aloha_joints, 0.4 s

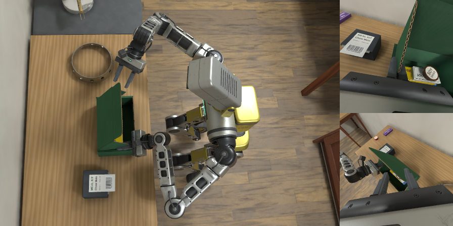R joints 94 41 -48 101 -83 86 11, 466 -98 359, 42 61 -68, 81 -58 -2, 42. L joints 68 41 -74 131 -161 93 78, 486 120 133, 86 -1 -51, -2 -100 -1, 2. Torso joints 315. Base. Camera 477 473 1650, -14 -31 -94, -99 9 12
[1.189, 0.719, -1.291, 2.293, -2.809, 1.615, 1.355, 0.02, 1.643, 0.721, -0.830, 1.771, -1.457, 1.506, 0.185, 0.39, 0.315, 0.000, 0.000, 0.000]

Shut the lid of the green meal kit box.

[1.189, 0.717, -1.293, 2.291, -2.811, 1.616, 1.354, 0.00, 1.628, 0.548, -0.839, 1.453, -1.362, 1.544, -0.235, 0.39, 0.315, 0.000, 0.000, 0.000]
